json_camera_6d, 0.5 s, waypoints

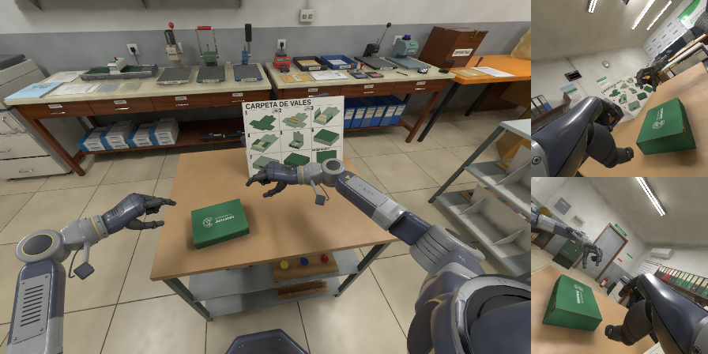R -25 40 632, -68 49 55, -73 -52 -45, 38, tips 15 11 125, 15 84 126, 7 44 74, -10 40 66, -21 39 60. L -291 106 564, 50 20 85, -54 83 12, 36, tips 15 -12 125, 15 -83 126, 6 -44 74, -10 -40 66, -21 -39 59. Base. Camera 586, 0 -71 -70
{"right": {"position": [-0.025, 0.040, 0.632], "rotation": [-0.065, 0.703, -0.708, -0.727, -0.519, -0.449], "gripper": 0.038, "thumb": [0.015, 0.011, 0.125], "index": [0.015, 0.084, 0.126], "middle": [0.007, 0.044, 0.074], "ring": [-0.010, 0.040, 0.066], "little": [-0.021, 0.039, 0.060]}, "left": {"position": [-0.291, 0.106, 0.564], "rotation": [0.682, 0.515, -0.520, -0.538, 0.834, 0.121], "gripper": 0.036, "thumb": [0.015, -0.012, 0.125], "index": [0.015, -0.083, 0.126], "middle": [0.006, -0.044, 0.074], "ring": [-0.010, -0.040, 0.066], "little": [-0.021, -0.039, 0.059]}, "base": [0.000, 0.000, 0.000]}

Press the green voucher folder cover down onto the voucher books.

{"right": {"position": [-0.001, 0.016, 0.611], "rotation": [-0.130, 0.695, -0.707, -0.696, -0.573, -0.434], "gripper": 0.072, "thumb": [0.015, -0.012, 0.123], "index": [0.015, 0.106, 0.124], "middle": [0.007, 0.044, 0.074], "ring": [-0.010, 0.040, 0.066], "little": [-0.022, 0.040, 0.059]}, "left": {"position": [-0.310, 0.093, 0.533], "rotation": [0.726, 0.482, -0.490, -0.484, 0.865, 0.133], "gripper": 0.071, "thumb": [0.015, 0.012, 0.124], "index": [0.015, -0.106, 0.124], "middle": [0.006, -0.044, 0.075], "ring": [-0.010, -0.040, 0.065], "little": [-0.021, -0.039, 0.060]}, "base": [0.000, 0.000, 0.000]}
